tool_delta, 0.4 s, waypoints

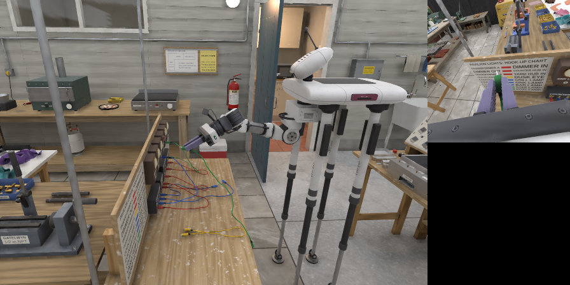R -98 404 951, -84 45 -31, -33 3 94, 12. Base. Camera 889, 0 37 93, 100 -1 0

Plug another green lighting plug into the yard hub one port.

R607500430503523498488 B500500500
